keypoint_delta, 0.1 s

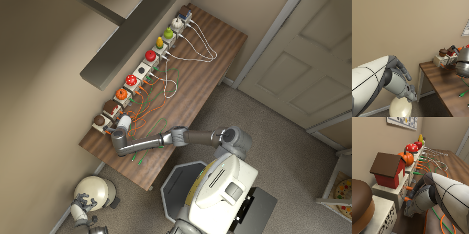R -262 1482 426, -42 86 29, 56 0 83, 0, tips 18 40 122, 19 61 123, 7 49 67, -12 47 60. L -345 1311 -26, 29 84 46, 84 0 -54, 5, tips 17 -36 122, 18 -66 124, 7 -47 80, -11 -44 72. Base. Camera 1513, 5 96 29, 100 -6 0

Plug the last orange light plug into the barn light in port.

R497500502501499500501499500t502512495i502489495r500500499 L500500500496500502504500497t500500500i500501500m500500500r500500500 B500500500
